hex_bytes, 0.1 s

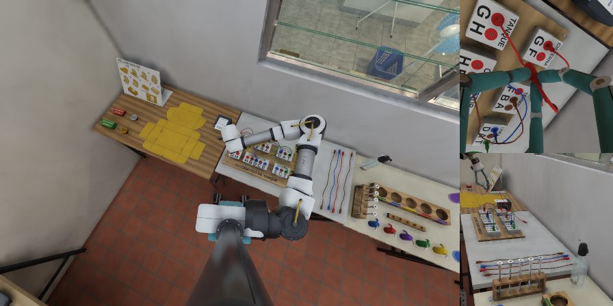R 46 967 480, 18 92 35, 34 -39 85, 6, tips 0 -14 200, 6 4 199, -6 3 199. Base. Camera 1208, 0 93 36, 100 0 0

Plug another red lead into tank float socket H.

7F9705880800800800FFF800800800800800800800800800800800800
